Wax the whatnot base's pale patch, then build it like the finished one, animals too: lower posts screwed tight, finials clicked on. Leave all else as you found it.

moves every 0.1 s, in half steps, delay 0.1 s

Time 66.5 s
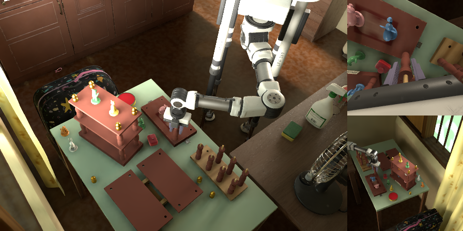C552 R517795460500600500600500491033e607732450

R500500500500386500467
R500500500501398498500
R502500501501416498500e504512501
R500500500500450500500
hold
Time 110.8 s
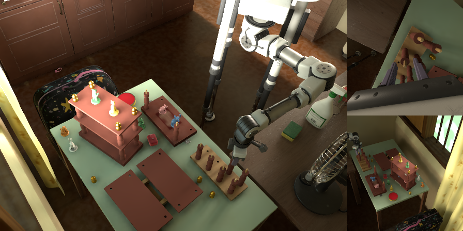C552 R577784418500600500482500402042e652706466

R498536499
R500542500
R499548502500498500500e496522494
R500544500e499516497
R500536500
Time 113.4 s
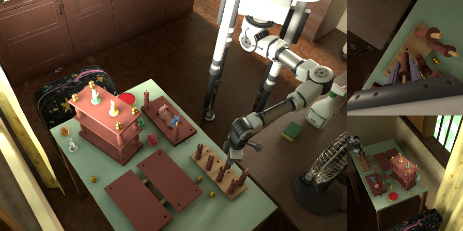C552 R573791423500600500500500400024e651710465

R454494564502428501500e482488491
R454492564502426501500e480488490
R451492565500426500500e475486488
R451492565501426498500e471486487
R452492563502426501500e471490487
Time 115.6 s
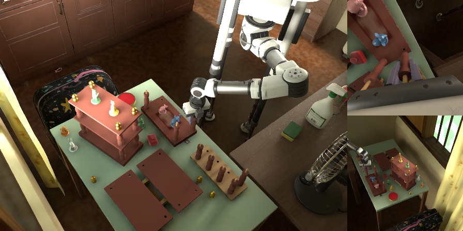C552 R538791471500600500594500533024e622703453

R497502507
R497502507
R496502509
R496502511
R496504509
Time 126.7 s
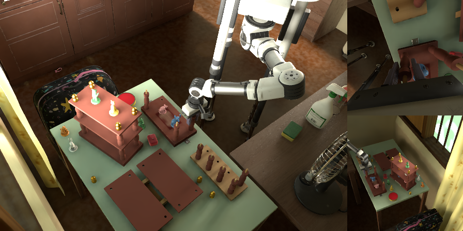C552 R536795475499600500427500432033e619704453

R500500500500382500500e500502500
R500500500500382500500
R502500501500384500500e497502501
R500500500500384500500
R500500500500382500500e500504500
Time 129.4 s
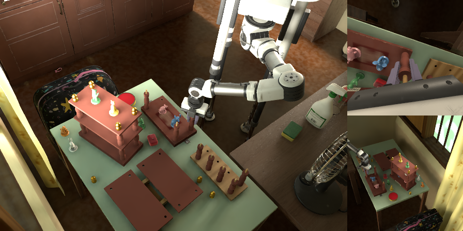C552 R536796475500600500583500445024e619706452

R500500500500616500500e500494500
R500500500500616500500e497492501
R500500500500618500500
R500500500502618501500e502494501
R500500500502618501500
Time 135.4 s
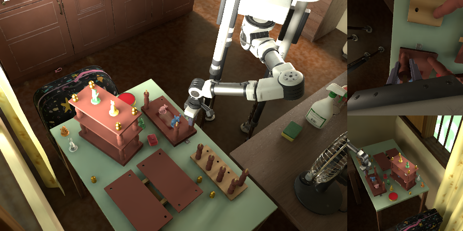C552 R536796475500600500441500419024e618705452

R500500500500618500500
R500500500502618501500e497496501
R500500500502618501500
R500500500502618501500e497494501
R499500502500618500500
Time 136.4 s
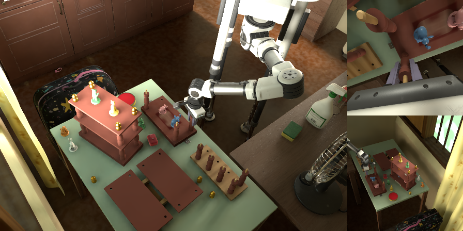C552 R536796475500600500463500593025e617703452

R500500500500554500500
R500500500
hold
hold
R500500500500502500518
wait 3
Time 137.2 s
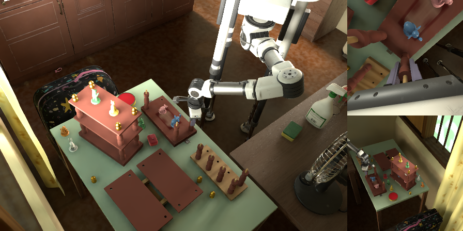C552 R536796475500600500492500600024e617703453

hold
hold
hold
hold
R500472500
R500440500
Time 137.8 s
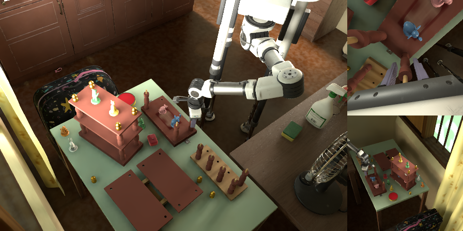C552 R536796475500600500493500600042e617703453

R499406502500496500500
R499388502500490500500e527468515
R501378498500486500500e532482512
R508382490502480501500e535498509
R527402463502470501500
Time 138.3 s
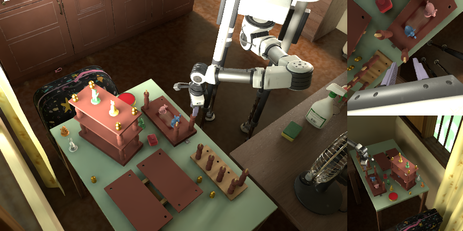C552 R536772475500600500487500599042e623695456

R549430435501464498500
R564462413501460498500e572492530
R572486403500460500500e571500532
R574498398500462500500e563502531
R573500400500462500500e556504528
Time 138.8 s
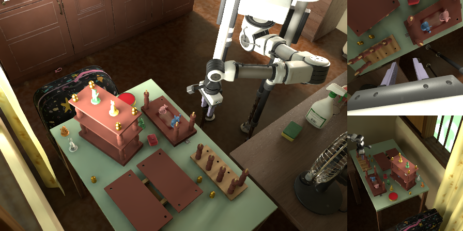C552 R549756457500600500456500590042e640694462

R575502400500462500500e546508524
R575500400498462499500e539508521
R575500400498462499500e528506517
R572500401500462500500e521506512
R573500400500462500500e512506507
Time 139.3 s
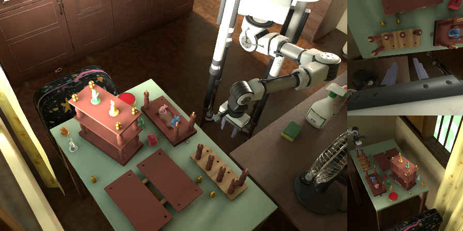C552 R571756428500600500425499567042e652696469

R572506401498460499500e507508503
R564534413498456499500e503518497
R550566431498454499500e500532489
R529596460500456500500e501544487
R508612484498462499500e499550487
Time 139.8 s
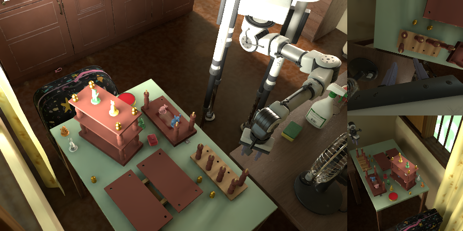C552 R587763407500600501407499537042e653700468

R499596497498476499500e501544492
R497566501498490499500e498532493
R498534499e501516498
R497512501500500500500e500504500
hold
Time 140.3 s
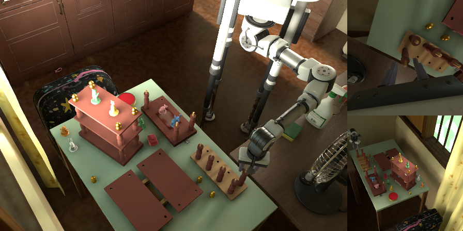C552 R588784405500600500402500518042e653710466

hold
R500510500
R500522500
R500536500
R500542500
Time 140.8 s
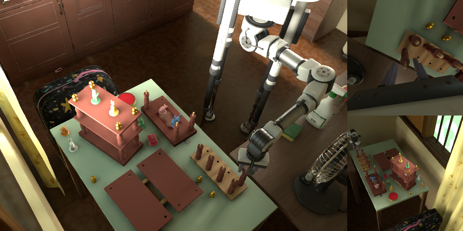C552 R588786405500600500402500518042e653711466

R500546500
R502546501e497516497
R500536500e497514497
R500524500e500510500
R500512500
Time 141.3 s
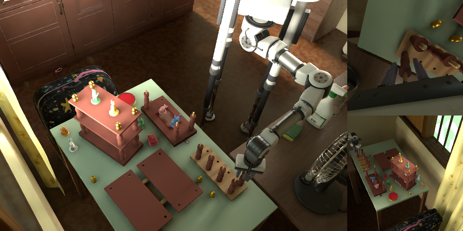C552 R588797405500600500402500518042e653717465

hold
hold
R500500500500500500460
R500500500500500500460
R500500500500500500460
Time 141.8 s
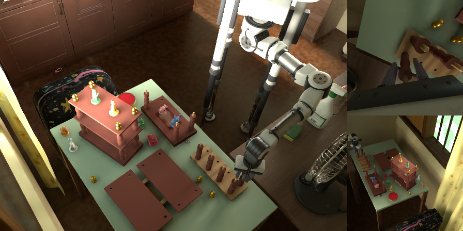C552 R588799405500600500402500518042e652717465

R500500500
R500500500500500500468
hold
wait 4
R500486500
R499468502500498500500
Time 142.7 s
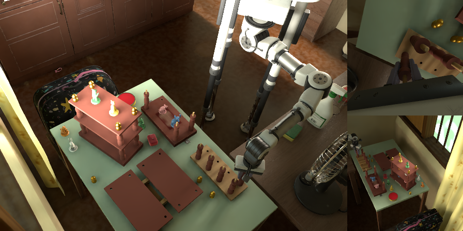C552 R588799405500600500402500518024e652717465

R495442507500494500500
R490420513500488500500e507456509
R483400521500478500500e503440510
R478388530502470501500e498434510
R474386535502466501500e499434515
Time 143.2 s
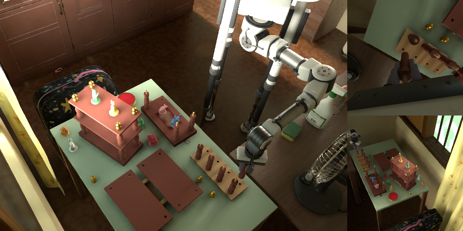C552 R586782407500600499400500509024e654708467

R472386539502462501500e494434515
R463396550501456498500
R452410563501448498500e491462507
R438434577502440501500e490486498
R432458587502434501500e485498490
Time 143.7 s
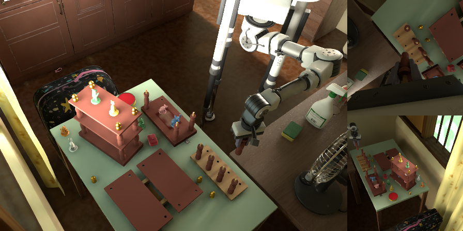C552 R577753420500600499404500470024e652692470

R427480594503430499500
R424494597503430499500e467498479
R421500598500430500500e460498476
R421502598500430500500e453506471
R423500599502430501500e442494473
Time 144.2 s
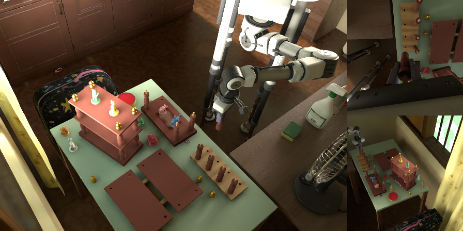C552 R557747444500600499440500420024e645691466

R424500597502430501500e433504468
R424500597500430500500e424496470
R424500597500430500500e413502469
R424500597502428501500e404504471
R424500597502428501500e398506476
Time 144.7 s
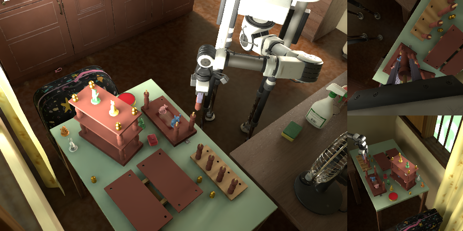C552 R537747471500600499499499400024e626690458

R424502597500430500500e390498485
R424504597500430500500e385500492
R426514591502426501500e387504499
R433532585502424501500e390518502
R441554576500422500500e403516507
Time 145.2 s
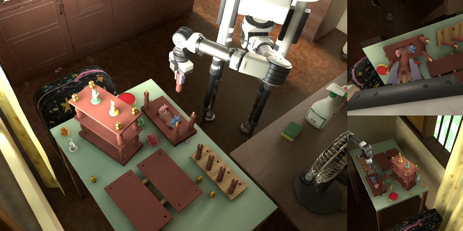C552 R516749497501600500560499420024e597690455

R449576566500422500500e413512514
R459594551499424502500e428516513
R468608539501428503500e438528510
R475616531502432501500e443538508
R479614526500438500500
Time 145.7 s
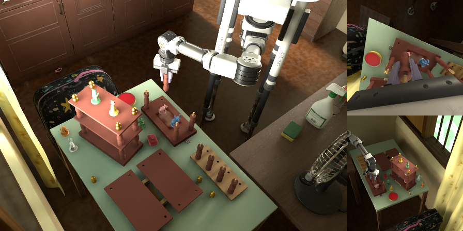C552 R504770513501600500597499477024e574695458

R487594516499458502500
R495566507499482502500
R500532500
hold
R500500500
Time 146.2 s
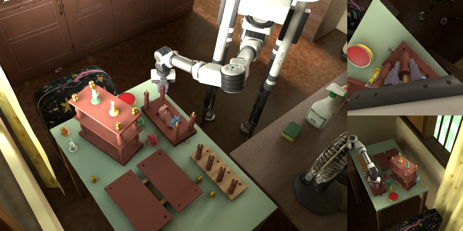C552 R501791517500600500600500508024e565705459

hold
hold
R499500504
R499500508
R498502510
R499502508
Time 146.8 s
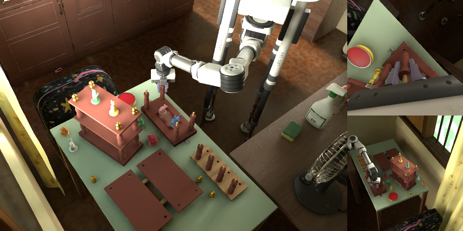C552 R501792518500600500600500508024e564705459

R499502508
R500502511
R500502511
R499502508e492498505
R498506506e495498502
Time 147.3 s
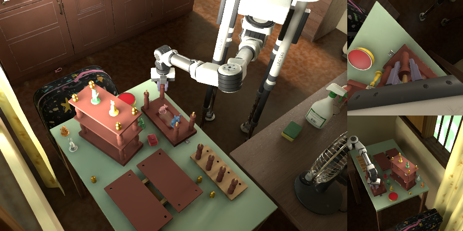C552 R500792521500600500600500508024e562706460

R499508502e497500501
R500510500
R501510498500498500500
R500510500
R500500500500500500500
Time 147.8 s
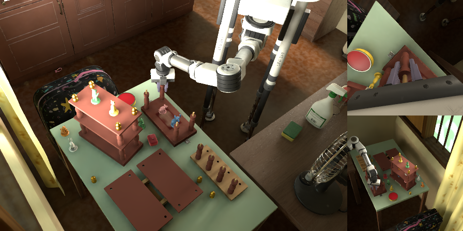C552 R500794521500600500600500508024e562706460

hold
hold
hold
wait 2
R500500500500532500500
R500500500500568500500e500502500
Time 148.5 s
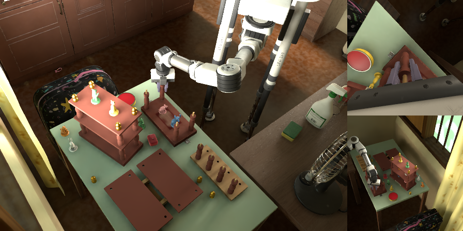C552 R500794521500600500600500508024e562707460

R500500500500594500500
R500500500500606500500e497498503
R500500500500614500500
R500500500500616500500e497502501
R500500500500614500500
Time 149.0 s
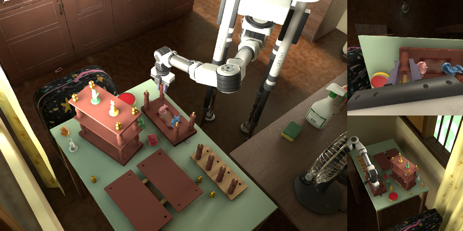C552 R500794521500600500573500431024e562707460

R500500500500614500500e500498500
R498500499500616500500
R500500500500616500500e500498500
R500500500500614500500
R500500500500614500500e500498500
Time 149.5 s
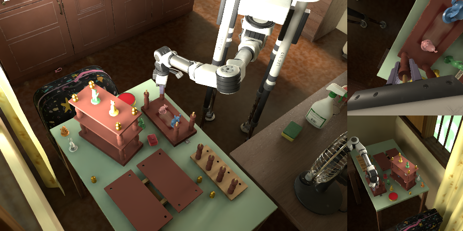C552 R500794521500600500476500403024e561708460

R500500500502614501500
R500500500500616500500e500500500
R500500500500616500500e500498500
R500500500502616501500e499500502
R500500500500614500500
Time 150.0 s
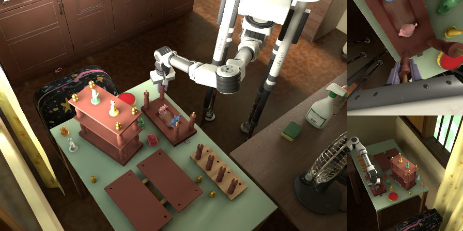C552 R500795521500600499404500473024e561708460

R500500500500614500500e500502500
R500500500502616501500e499500502
R500500500500616500500
R500500500500616500500e500500500
R500500500502614501500
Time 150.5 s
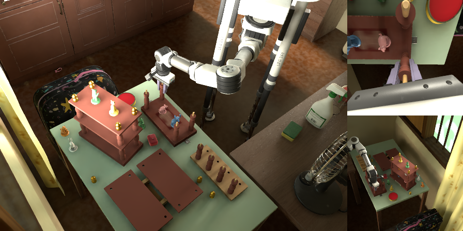C552 R500795521500600499429500571024e562709460

R500500500500614500500e500502500
R500500500500614500500e499496502
R500500500501602498500
R500500500500582500500e500500500
R500500500500548500500
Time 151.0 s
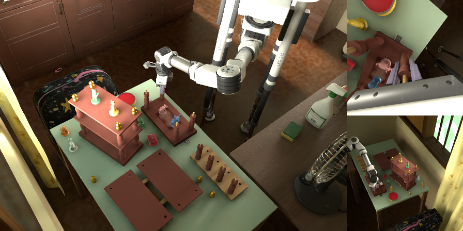C552 R501795521500600500523500597024e562709460

R500500500501518498500
hold
hold
R500500500500494500510
R500500500500486500509
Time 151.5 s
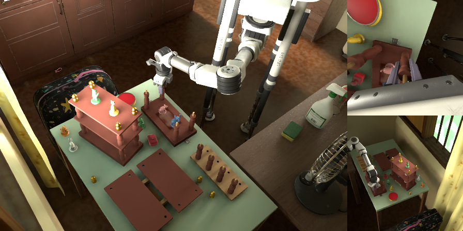C552 R501795521500600500543500590024e562709460

R500500500501466498500
R500500500501442498500e500496500
R500500500500416500500
R500500500500396500500e500500500
R500500500500386500500
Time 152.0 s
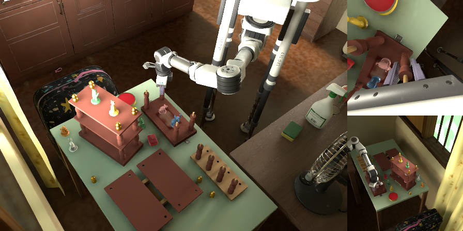C552 R500795521500600500493500600033e562709460

R500500500500384500500e500500500
R500500500500384500500
R500500500500386500500e499492502
R500500500500386500500
R500500500498384499500
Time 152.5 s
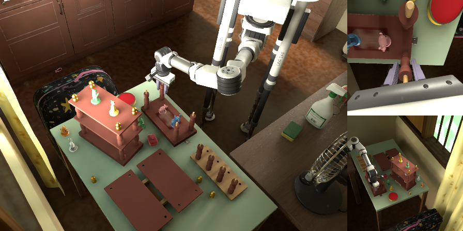C552 R500795521499600500415499552033e562709460

R500500500501384498500e497498503
R500500500500386500500
R500500500500386500500
R500500500500384500500e500498500
R500500500501384498500
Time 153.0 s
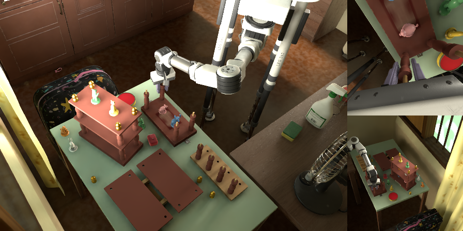C552 R500795521500600500418500442033e562708460

R500500500501384498500e497496503
R500500500500384500500
R500500500498386499500
R502500501500386500500e500500500
R500500500500384500500
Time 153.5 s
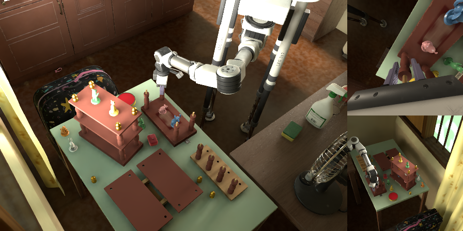C552 R500795521500600500500500400033e562709460

R500500500500384500500e500498500
R500500500500386500500
R500500500500386500500e499494502
R500500500500386500467
R500500500500398500500
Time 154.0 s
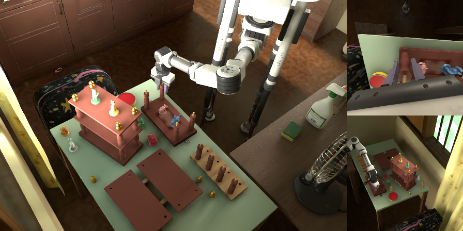C552 R501795521500600500587500451033e562708460

R500500500500422500500e500500500
R500500500500484500500
R500500500500548500500e500498500
R500500500500590500500
R500500500500608500500e500500500
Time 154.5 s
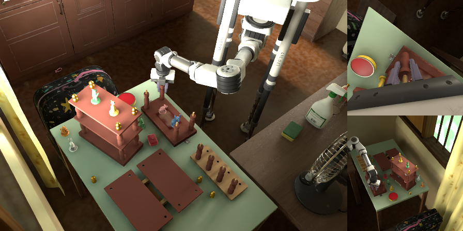C552 R500795521500600500599500485024e562708460

R500500500500614500500
R500500500500614500500e500498500
R500500500500614500500
R500500500500616500500e500498500
R500500500500616500500
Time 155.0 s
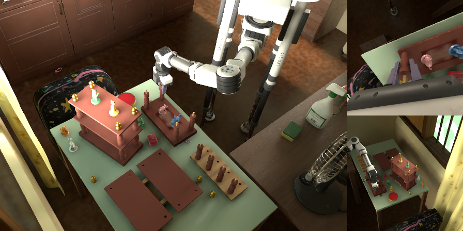C552 R500795521500600500529500404024e562709460

R500500500500616500500e500498500
R500500500500616500500e500496500
R500500500500616500500
R500500500500614500500e500500500
R500500500500614500500
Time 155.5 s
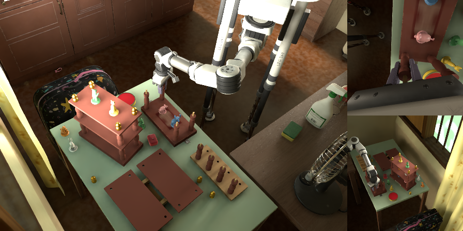C552 R500795521500600500431500428024e562709460

R500500500500616500500e500498500
R500500500500616500500
R500500500500616500500e500498500
R500500500500616500500e499494502
R500500500500614500500
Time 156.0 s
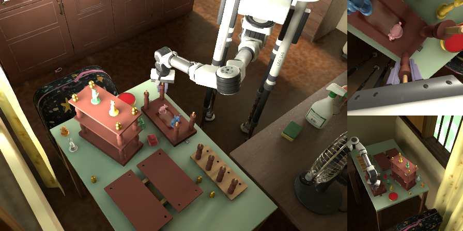C552 R500795521500600500401500515024e562709460

R500500500500614500500e503504497
R500500500500616500500e500498500
R500500500500616500500
R500500500500616500500e500500500
R500500500500612500510
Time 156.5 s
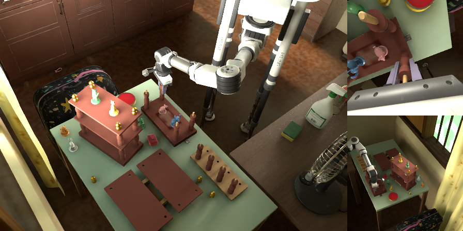C552 R500795521500600500475500597024e562709460

R500500500500600500509e500498500
R500500500500578500500
R500500500500518500500
R500500500500454500500e500498500
R500500500500410500500
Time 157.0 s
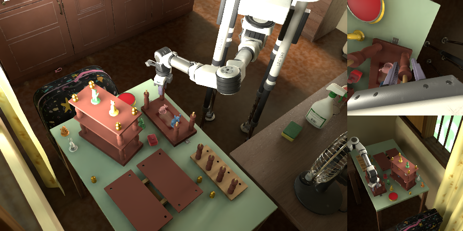C552 R500795521500600500534500594034e562709460

R500500500500392500500e500498500
R500500500500386500500e500498500
R500500500500384500500e500498500
R500500500500384500500e500500500
R500500500500386500500e500500500
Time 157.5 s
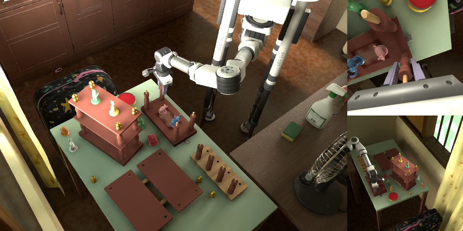C552 R500795521500600500443500582033e562709460

R500500500500386500500e500500500
R500500500500384500500e500500500
R500500500500384500500e500500500
R500500500500384500500e500500500
R500500500501386498500e500496500
